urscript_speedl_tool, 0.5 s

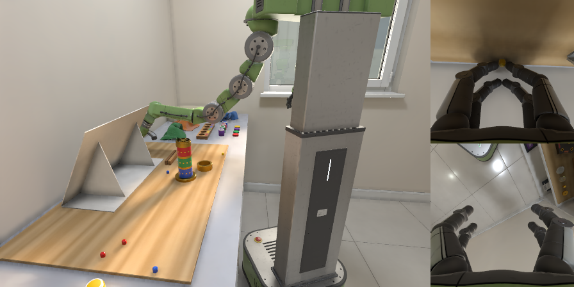R 534 305 1499, 1 100 0, -77 0 64, 100, tips 19 -58 146, 18 59 147, -18 58 147, -18 -58 147. L -463 425 1163, -64 77 8, -12 0 -99, 10, tips 18 12 147, 18 -14 147, -18 -8 147, -18 8 147. Base. Camera 1260, -1 34 94, 100 2 0

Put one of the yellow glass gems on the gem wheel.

speedl(in_tool([0.000, 0.000, 0.000, 0.00, 0.00, 0.00]), a=5) # right
rq_move(52) # right
set_thumb([0.000, 0.000, 0.000]) # right
set_index([0.000, 0.000, 0.000]) # right
set_middle([0.000, 0.000, 0.000]) # right
set_ring([0.000, 0.000, 0.000]) # right
speedl(in_tool([-0.011, -0.001, -0.014, 0.00, 0.00, 0.00]), a=5) # left
rq_move(255) # left
set_thumb([0.000, -0.015, -0.003]) # left
set_index([0.000, 0.021, -0.005]) # left
set_middle([0.000, 0.011, -0.007]) # left
set_ring([0.000, -0.011, -0.007]) # left
set_base([0.000, 0.000, 0.000])
